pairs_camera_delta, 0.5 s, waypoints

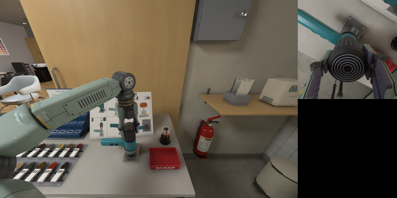R -96 154 480, 0 91 42, 84 -23 49, 57. Camera 1317, 0 -91 -42

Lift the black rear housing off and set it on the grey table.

position x=+0 y=-2 z=-1 rotation rx=+0.0 ry=-58.3 rz=-26.9 grip=-10
